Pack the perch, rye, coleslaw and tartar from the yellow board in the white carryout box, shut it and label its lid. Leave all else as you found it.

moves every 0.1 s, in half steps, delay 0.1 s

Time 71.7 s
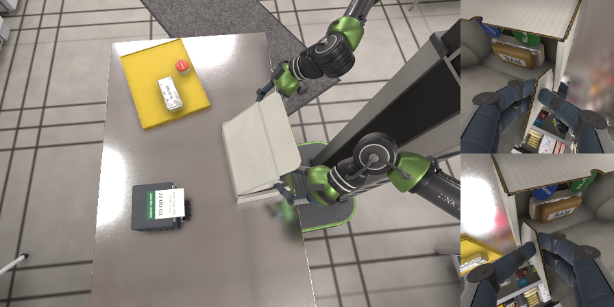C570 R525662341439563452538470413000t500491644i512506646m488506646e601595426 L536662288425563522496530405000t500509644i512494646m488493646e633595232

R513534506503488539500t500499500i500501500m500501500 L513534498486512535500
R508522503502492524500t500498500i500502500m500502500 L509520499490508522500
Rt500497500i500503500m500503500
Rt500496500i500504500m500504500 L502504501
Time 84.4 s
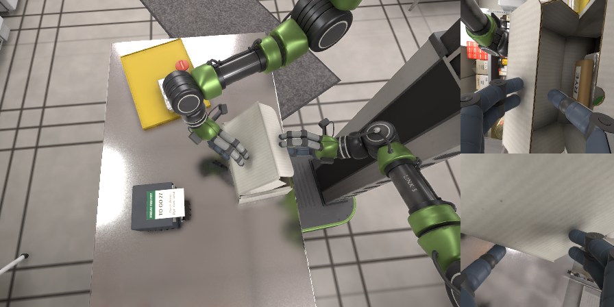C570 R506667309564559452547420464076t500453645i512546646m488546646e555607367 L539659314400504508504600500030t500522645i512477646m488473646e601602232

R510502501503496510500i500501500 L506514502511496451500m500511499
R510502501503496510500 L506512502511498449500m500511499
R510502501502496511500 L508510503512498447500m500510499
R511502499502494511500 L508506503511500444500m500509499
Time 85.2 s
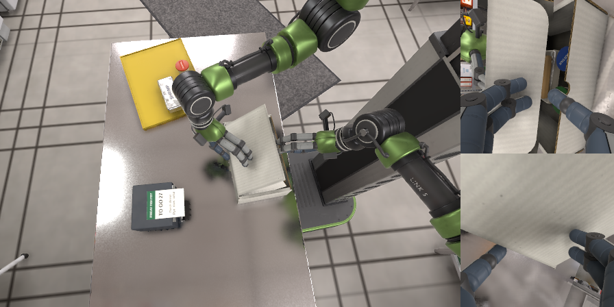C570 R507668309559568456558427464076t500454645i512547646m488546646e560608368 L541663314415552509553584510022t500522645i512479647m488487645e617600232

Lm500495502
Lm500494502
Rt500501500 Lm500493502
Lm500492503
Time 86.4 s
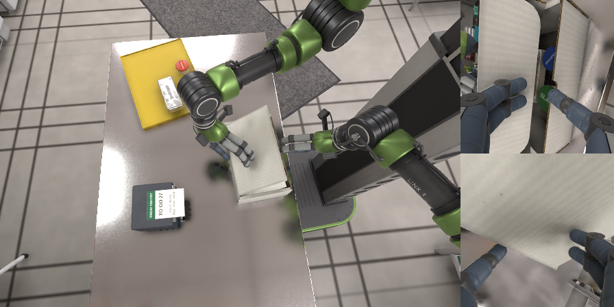C570 R508668309555573459564432464076t500454646i512547647m488546646e562609369 L543666314423563510564576513025t500522645i512479647m488480646e620601235

R515508499507496523500t500500499 L514520507505502479500
R515510499507496523500t500499499 L516518508506500483500m500492502
R513510500507494523500 L521514507504500489500
R512510502506492525500i500498501 L525508508503500492500
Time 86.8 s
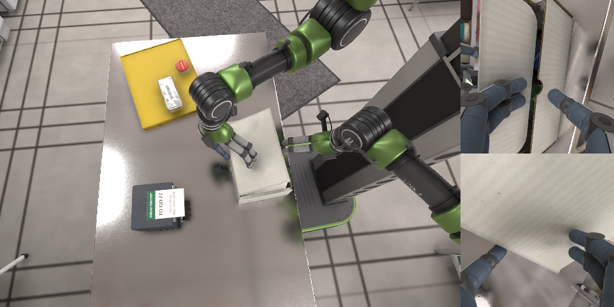C570 R509669308546581463573442464076t500453645i512546646m488546646e567609371 L546670315430571512571568514026t500522645i512479647m488479647e622601237

R510510501504492527500 L531498509
R509510503501490528500 L537488509
R509510503501492528500i500498501 L540478505m500495501
R508510503504494527500 L544472502m500503499
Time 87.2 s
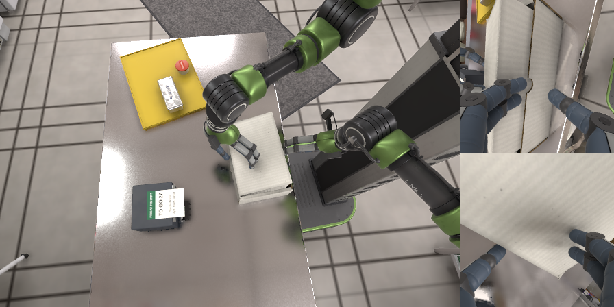C570 R510670308537586466581452466077t500453645i512547647m488546646e572610374 L550669316431571512572567514029t500522645i512479647m488472648e619601234

R508510501505496527500 L541466497m500506499
R507508498508498526500 L536464493m500506499
R507510498508500526500i500496500 L529464489m500504499
R505508498509502524500 L524466485
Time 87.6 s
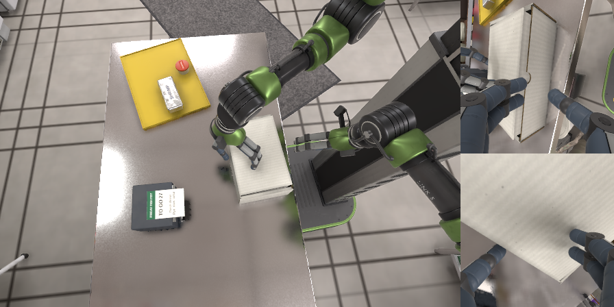C570 R511672308525592470587466466076t500453645i512546647m488546646e576611377 L557664314431572512573567514026t500522645i512479647m488478647e617598228

R505508498507502522500 L517470487
R505506498506502519500 L513476487
R503504499 L508484494
Ri500497501
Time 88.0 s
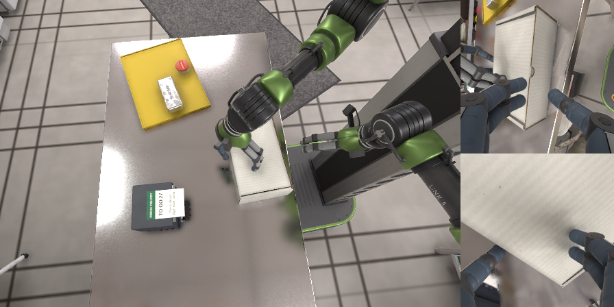C570 R511672308516595472590474464076t500453645i512546646m488546646e578611378 L559660313431571512573567514026t500522645i512479647m488479647e617596225

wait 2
Ri500496501
hold
R502504501 L499498497
R500494500i500495501 L492498487497500501500
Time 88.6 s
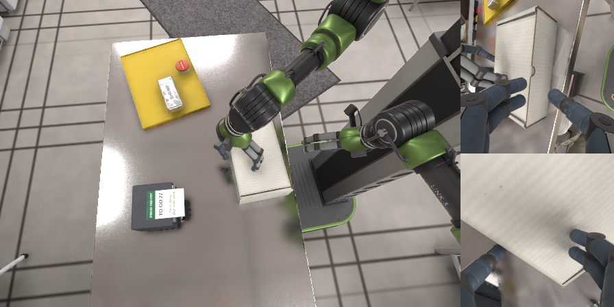C570 R511672308516595472590474464077t500453645i512547646m488546646e578611378 L559660313431571512573567514026t500522645i512479647m488479647e617596224

R496480501t500504500i500493500m500495500 L481496470494498504500
R491460501499504502500t500512500i500488500m500488500 L466492446489496509500
R487446506501508498500t500512500i500488500m500488500 L454490425485494512500
R487448519498520493500t500512500i500488500m500488500 L444488411480494514500
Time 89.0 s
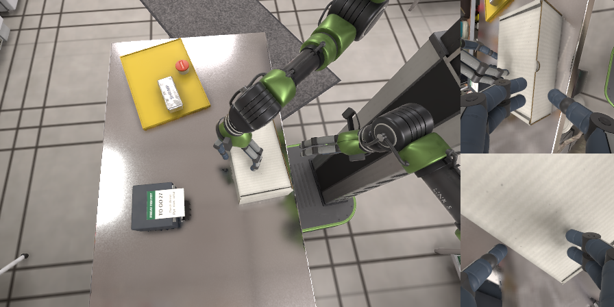C570 R510669308516595472589475463063t500459645i512539647m488539646e578611378 L555659307429570509571570513026t500522645i512479647m488479647e623595225

R490458530498532487500t500512500i500488500m500488500 L440488405480492514500
R491470539497542484500t500512500i500488500m500488500 L433490411480492514500
R493476544498548482500t500512500i500487500m500488500 L424492419482494515500
R493478546498550480500t500512500i500488500m500488500 L411496433484494516500
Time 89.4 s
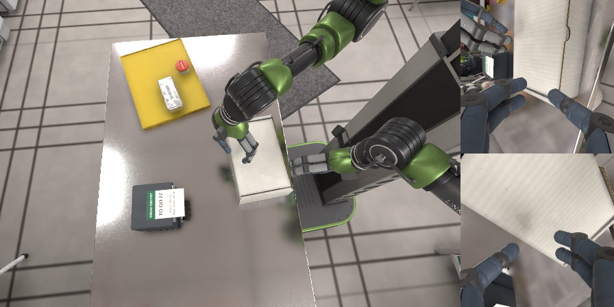C570 R508662312517593469580469449035t500473645i512525647m488526647e577611378 L545657293424565500565575508026t500522645i512479647m488479647e638593234

R492480548498550480500t500512500i500487500m500488500 L398498446488496515500
R493480546498550480500t500510500i500494500m500490500 L382502461493496514500
R491480545498550480500t500505500i500494500m500495500 L370506472495498513500
R491480545496550480500t500502499i500497499m500498499 L362508482495498513500
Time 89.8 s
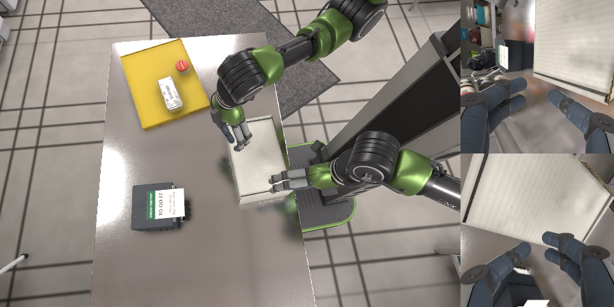C570 R507659319517591463560461430010t500486646i512513647m488513647e577611378 L529657284420559495559581505026t500522645i512479647m488479647e640599252

R493482546496550480500t500509496i500490497m500493497 L359510485497500514500
R493482546496550480500t500504499i500497499m500497499 L360512488498500512500
R493482544498548480500t500509497i500494497m500493498 L364518489499500510500
R495482539500542483500t500511495i500492496m500491497 L368528490499500510500
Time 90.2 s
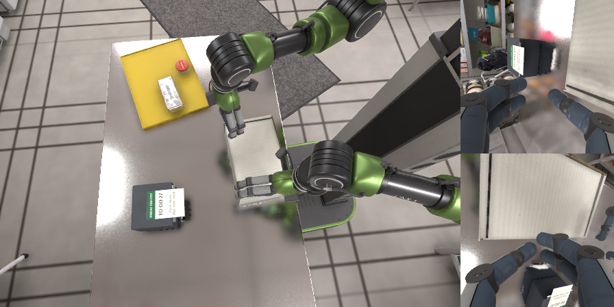C570 R505656326516589456534454418000t500492643i512507645m488509645e577611378 L507659282416553494553585504026t500522645i512479647m488479647e626606264

R498486531498532487500t500496502i500504501m500502501 L375536493499500508500
R500490519499520491500m500505502 L396536494499500508500
L421530496
L454518497
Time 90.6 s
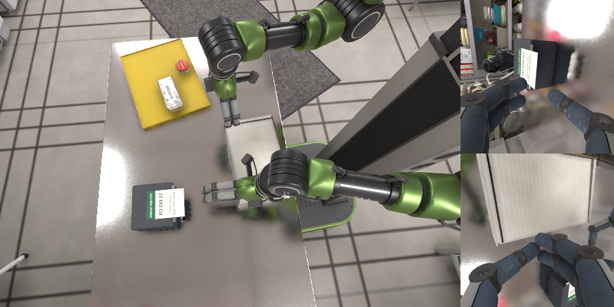C570 R504654331514587453516451414001t500491645i512509646m488509646e576611378 L488664280413549494549587503026t500522645i512479647m488479647e611610268

Ri500501501m500501501
L494502500
hold
R502500501
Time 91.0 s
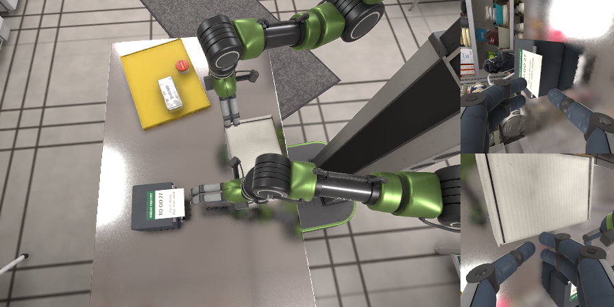C570 R504654331514587453516451414005t500489645i512511647m488511647e576611378 L483666280413549494549587503026t500522645i512479647m488479647e608610269

hold
L500500500
L494506500501500504500
L485516501500498506500
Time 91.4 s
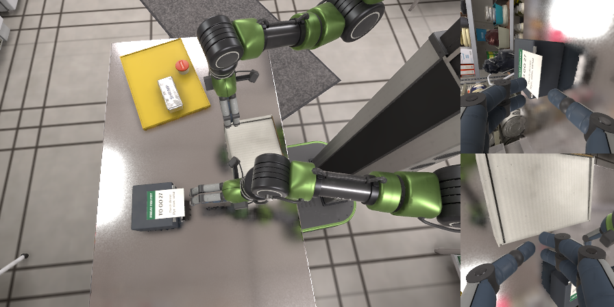C570 R504654331514587453516451414005t500489645i512511647m488511647e576611378 L483666280413548494548587503026t500522645i512479647m488479647e607610269

L470526500501498511500
L462534500499498515500t500497500i500505500m500504500
L458532498499500516500t500496500m500505500
L461524497498500518500t500496500i500505500m500505500
